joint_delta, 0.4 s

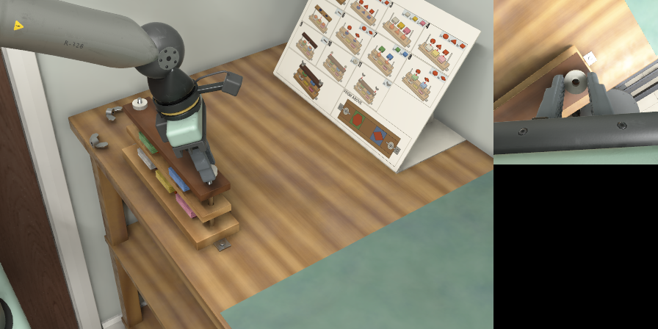R joints 29 1 25 118 -10 48 31, 468 -57 975, 24 -14 -96, -50 -87 0, 27. Torso joints 397. Camera 90 -766 1662, 41 64 -65, 84 -54 0

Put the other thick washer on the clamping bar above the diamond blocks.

R497509500516490477511473
